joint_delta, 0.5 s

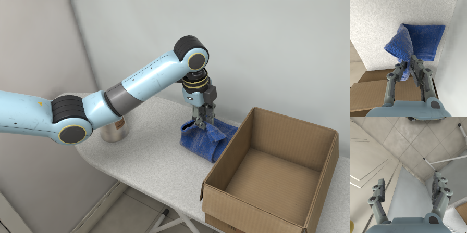R joints 30 0 86 0 -115 0, 516 -241 925, 0 0 -100, 0 100 0, 104. L joints 50 10 63 6 -106 -55, 627 338 1000, 12 3 -99, 76 65 11, 7. Torso joints 530. Camera 463 -265 1568, 11 75 -65, 97 -21 -9

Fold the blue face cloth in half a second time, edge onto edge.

R500500500500499500500 L609528180531736439498
